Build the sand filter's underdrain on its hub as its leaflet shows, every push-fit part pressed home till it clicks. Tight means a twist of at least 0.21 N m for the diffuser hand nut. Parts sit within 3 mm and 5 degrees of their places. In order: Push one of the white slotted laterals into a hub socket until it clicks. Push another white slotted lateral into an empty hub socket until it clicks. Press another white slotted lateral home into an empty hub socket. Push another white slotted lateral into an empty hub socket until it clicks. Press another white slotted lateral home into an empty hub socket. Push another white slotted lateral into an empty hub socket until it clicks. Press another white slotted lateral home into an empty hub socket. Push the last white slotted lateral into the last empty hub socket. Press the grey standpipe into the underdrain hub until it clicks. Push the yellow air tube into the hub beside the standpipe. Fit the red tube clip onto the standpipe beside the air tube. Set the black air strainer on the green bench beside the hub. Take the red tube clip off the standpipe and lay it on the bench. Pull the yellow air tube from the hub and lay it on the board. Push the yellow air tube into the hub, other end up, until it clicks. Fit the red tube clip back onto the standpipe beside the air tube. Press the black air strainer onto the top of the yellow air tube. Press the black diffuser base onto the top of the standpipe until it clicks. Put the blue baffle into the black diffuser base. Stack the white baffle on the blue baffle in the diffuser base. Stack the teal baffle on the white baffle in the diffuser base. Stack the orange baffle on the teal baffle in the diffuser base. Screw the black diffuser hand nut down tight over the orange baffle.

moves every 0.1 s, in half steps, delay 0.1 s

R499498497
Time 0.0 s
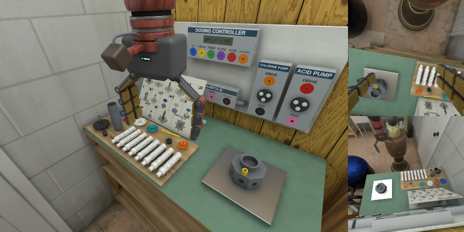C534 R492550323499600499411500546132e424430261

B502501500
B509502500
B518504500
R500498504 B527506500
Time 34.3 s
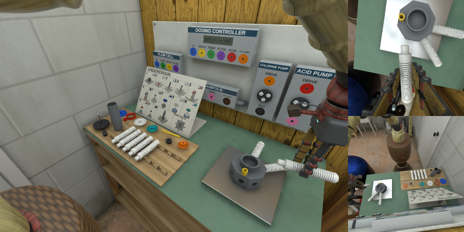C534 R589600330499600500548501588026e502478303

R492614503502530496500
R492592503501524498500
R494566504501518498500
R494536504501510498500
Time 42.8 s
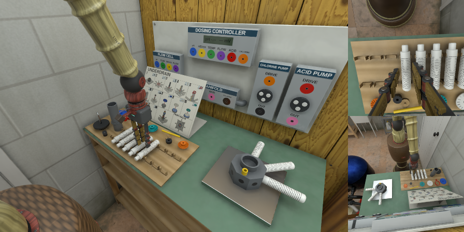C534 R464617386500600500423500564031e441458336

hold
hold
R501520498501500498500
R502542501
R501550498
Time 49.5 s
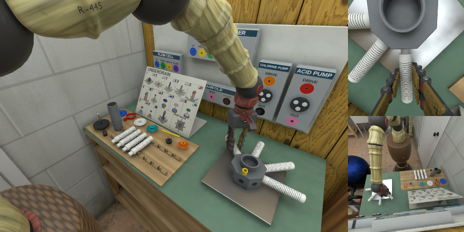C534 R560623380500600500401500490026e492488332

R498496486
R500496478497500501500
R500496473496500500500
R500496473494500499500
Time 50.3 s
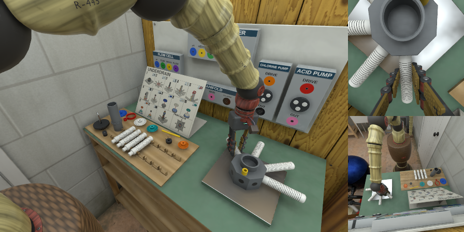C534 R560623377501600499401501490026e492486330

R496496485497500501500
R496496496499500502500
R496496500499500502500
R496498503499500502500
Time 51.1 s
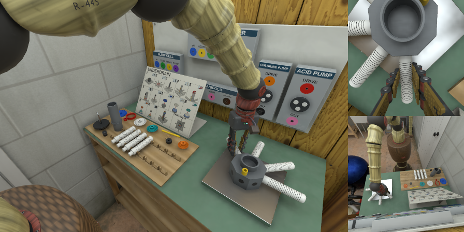C534 R560623377500600500400500490026e492487330

hold
hold
hold
hold
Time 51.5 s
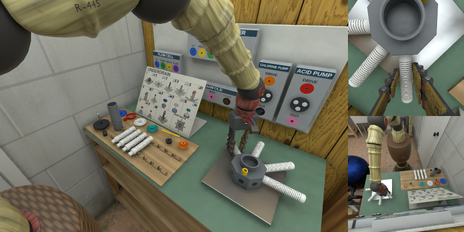C534 R560623378500600500400500490031e492488330

R496492498
R496480498
R494464499
R484440501500506500500
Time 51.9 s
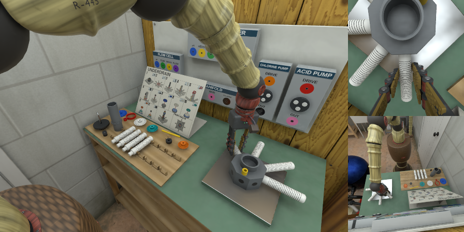C534 R560620378500600500400500490031e491485330

R464426505500512500500
R428430509500518500500
R397448514500522500500
R378474518500526500500
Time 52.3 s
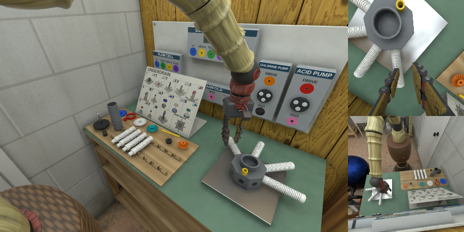C534 R548608379500600501400500502031e482473328

R375490519500526500500
R373506518501526503500
R378510518501526503500
R376512517501526503500
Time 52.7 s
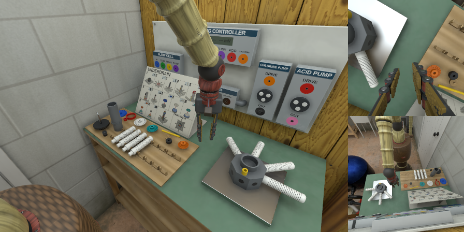C534 R523608383501600501402501520031e469464330

R375512519499526502500
R375512519499526502500
R373514518501526503500
R376514517501524503500
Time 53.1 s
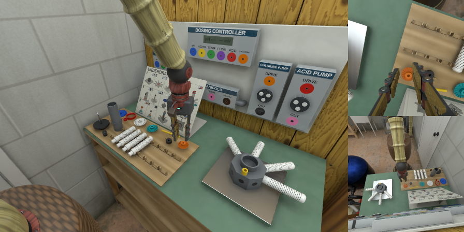C534 R498611387501600500407501538031e457461333

R376514517501524503500
R378514518501526503500
R376516517501526503500
R386512518501524503500
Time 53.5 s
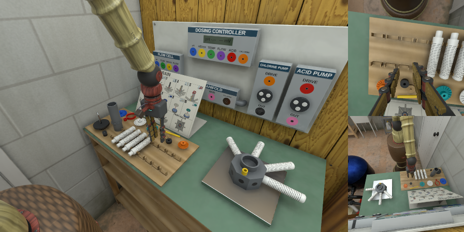C534 R473615390501600500416501554031e445459337

R400510513501520503500
R427508508501516503500
R451504505501510503500
R476500504
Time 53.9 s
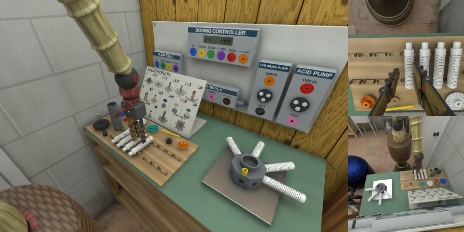C534 R456617393501600500423501563031e437459339

R493498501502502501500
hold
R502496496
hold
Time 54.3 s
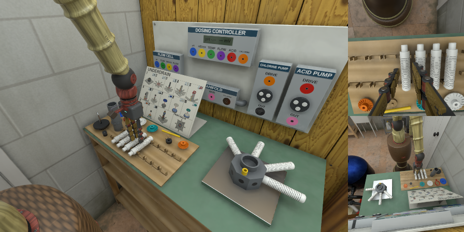C534 R455617393500600500423500564031e436459339

hold
hold
R504496497
hold
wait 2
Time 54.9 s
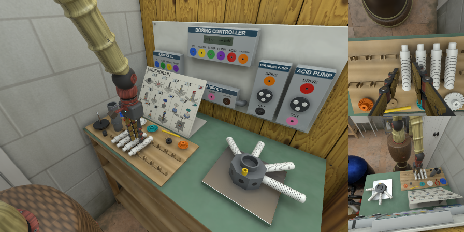C534 R456617393500600500423500564031e436459339

R502520496
R504542497499500502500
R504552497
R502542501
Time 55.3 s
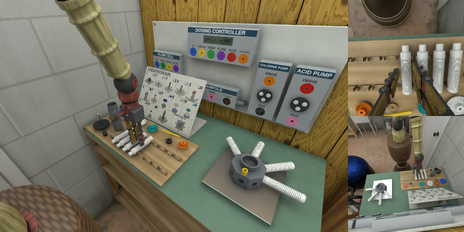C534 R456624393499600499423500564031e438464343

R499530497
R500520496
hold
R501502498
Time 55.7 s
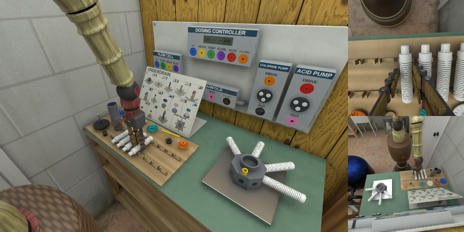C534 R456629393500600499423500564031e439467346

hold
hold
hold
R501496498500500500487
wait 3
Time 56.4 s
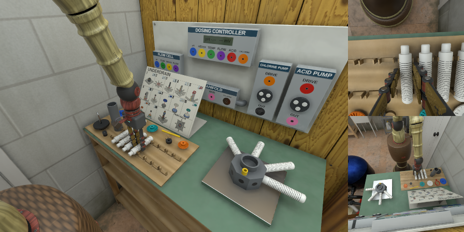C534 R456629393500600499423500564030e439467346

hold
hold
hold
hold
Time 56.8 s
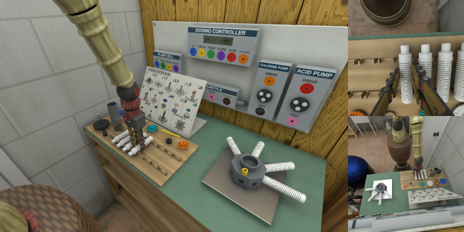C534 R456629393500600500423500564026e439467346

R502488496
R502470496
R513448487500506500500
R537432471500520500500
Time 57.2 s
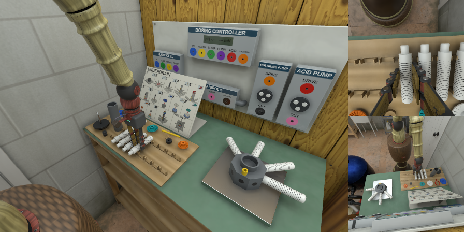C534 R456626393500600500423500564026e439464343

R564428451500536500500
R589434437500548500500
R603446426500554500500
R609454424498558499500
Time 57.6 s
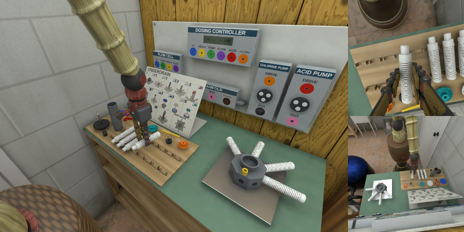C534 R470613383499600501443499582026e444455330

R610458423498558499500
R608460422498558499500
R609462420498556499500
R610462418498556499500
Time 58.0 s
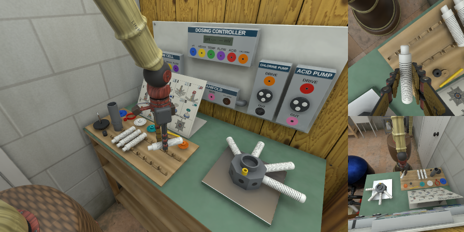C534 R491605368499600501479499598026e453451319

R611462419498558499500
R611462421498558499500
R610462423498558499500
R608462422498558499500
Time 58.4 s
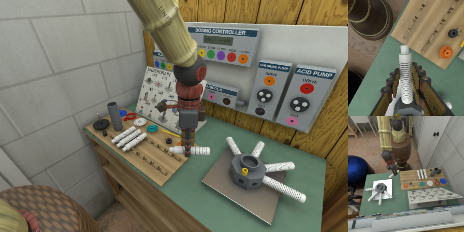C534 R514598353499600501519499598026e460449309

R610460423496558498500
R608462422496556498500
R610466423499556497500
R611474421499558497500
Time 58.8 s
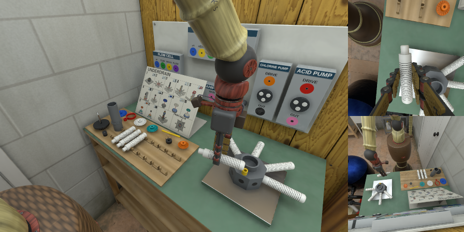C534 R536591337499600501555500583026e469450302

R610494423499558497500
R605522427498558499500
R590560440498556499500
R568596458499556497500
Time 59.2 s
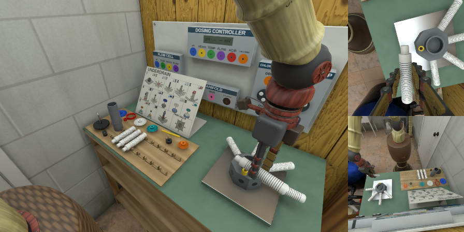C534 R558592323499600501584501555026e483458297

R540616477499554497500
R517618493499552497500
R504600502499542497500
R498574504502532496500
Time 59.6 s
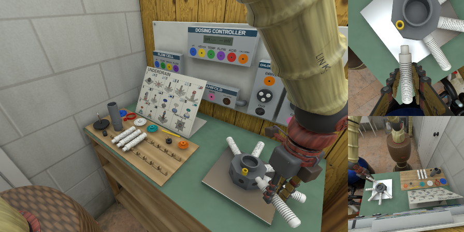C534 R566614318499600500598501521026e495472298

R496542503501518498500
R497516501501508498500
hold
hold
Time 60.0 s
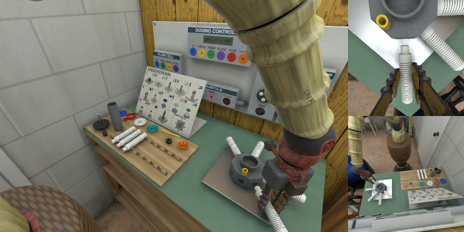C534 R566622319500600501600500509026e497476299

hold
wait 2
R496496500
R495496502
hold
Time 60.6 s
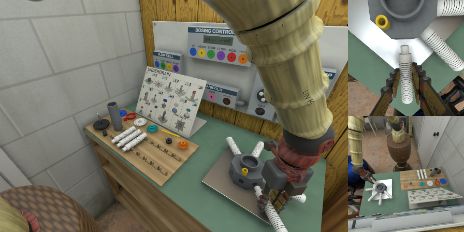C534 R566622319500600501600500510026e496476299

hold
hold
R499498506
R499500515498502499500
R498500517
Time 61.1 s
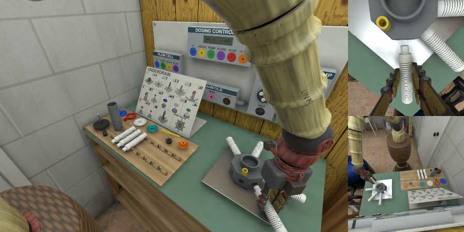C534 R566623320500600501600500509026e497476300

R497498514
R496496512
R495494511502500501500
R496494509
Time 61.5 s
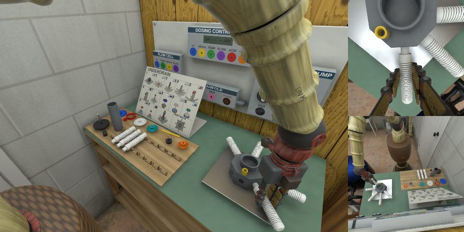C534 R566623323500600500600500509026e497477302

hold
R498496504
hold
hold
R496496512
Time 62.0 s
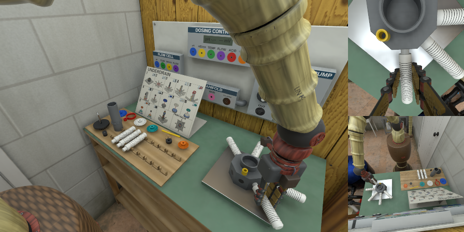C534 R566623324500600500600500509026e497477302

R495496520503500499500
R494496526504500500500
R495496524
R496496527506500501500
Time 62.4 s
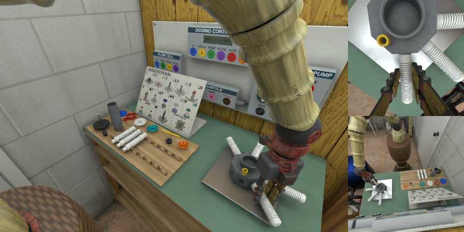C534 R565623326500600500600500509026e496477303

R497494530509500500500
R497494525
R496494522507500499500
R496494512503500499500
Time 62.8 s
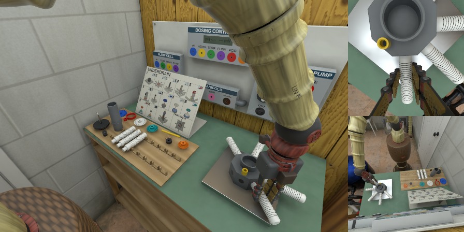C534 R565623327500600501600500509026e496477304

R499494502498500499500
R499496497
R497496496500500500500
R497496496
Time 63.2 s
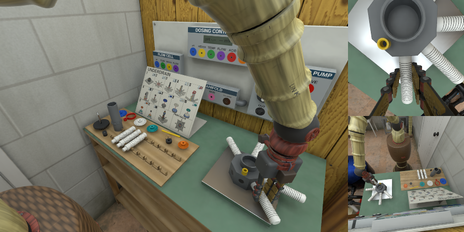C534 R565623327500600499600500509026e496477304

hold
hold
R496496498500500500510
R497496496500500500505
R497496496
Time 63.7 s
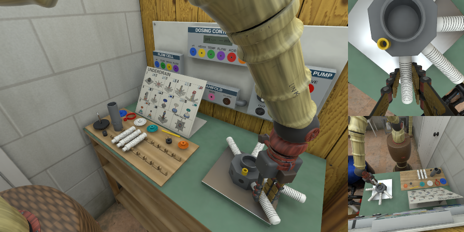C534 R565623327500600500600500509026e496477304

hold
hold
hold
hold
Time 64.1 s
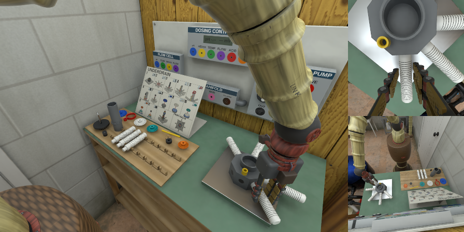C534 R565623326500600500600500509031e496477303

hold
R498488499
R498474499
R492448503500492500500
R480422508500478500500
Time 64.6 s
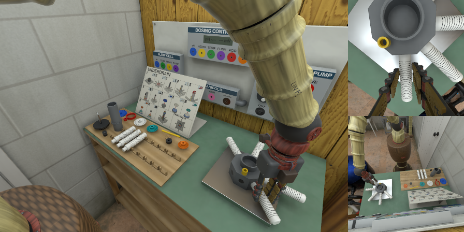C534 R565620326500600499600500509031e495474303

R460408523498462499500
R430414541498448499500
R404436560500440500500
R390462569500438500500
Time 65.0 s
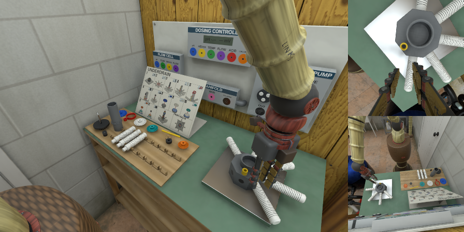C534 R556604332501600499593499537031e482461304

R384488572499438502500
R383502574499438502500
R381510573501438503500
R382510571501438503500
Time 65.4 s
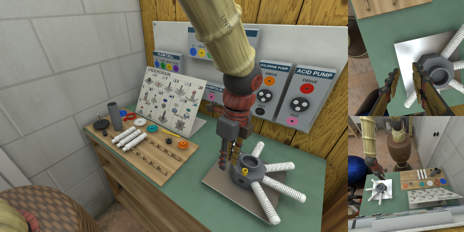C534 R533602347501600499569500573031e469455311

R380512570501436503500
R381512573499436502500
R381512573501438503500
R381512573502438501500
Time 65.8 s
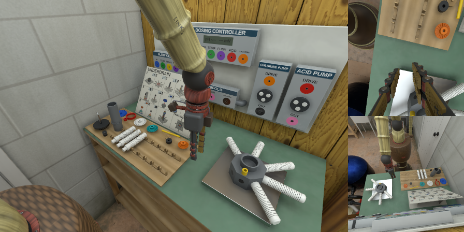C534 R510604361501600499531501595031e458453318

R381512573502438501500
R381512573502438501500
R381512573501438503500
R381514573501438503500
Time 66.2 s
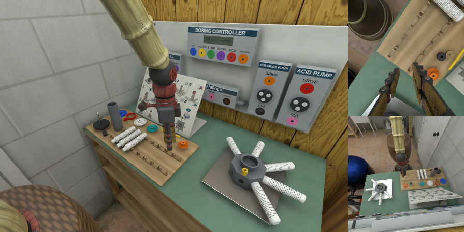C534 R486607375502600500488501599031e448453326

R383514574501438503500
R382516571501438503500
R389520568501438503500
R396524562501442503500
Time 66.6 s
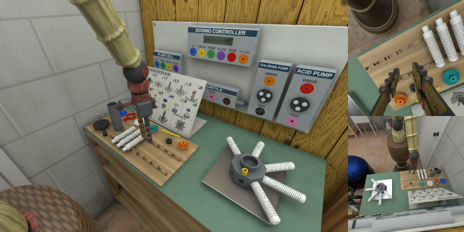C534 R463610390501600499448501585031e437456335

R416528552501452503500
R443528534501466503500
R471522517501480503500
R488510505
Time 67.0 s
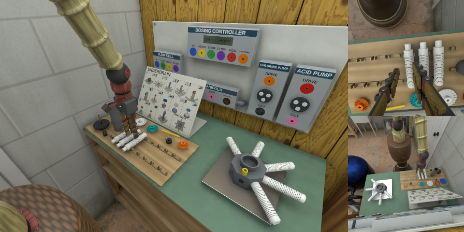C534 R448616399501600499424501565031e432460343

hold
hold
hold
hold
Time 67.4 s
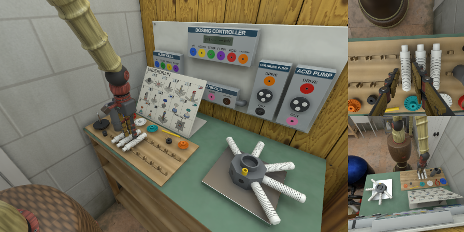C534 R447617400500600499423500564031e432460343

hold
R504498497
hold
hold
R502496496
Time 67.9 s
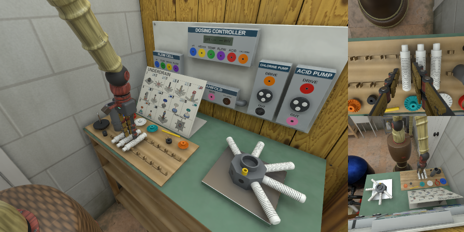C534 R447617400500600500423500564031e432461343

hold
hold
R501520498502498501500
R503540499
R502550496
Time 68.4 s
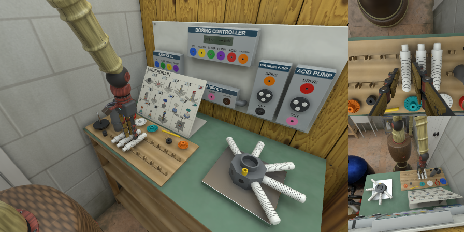C534 R447621400500600500423500564031e433463345

R503540499
R500530496
R500520496
R501508498
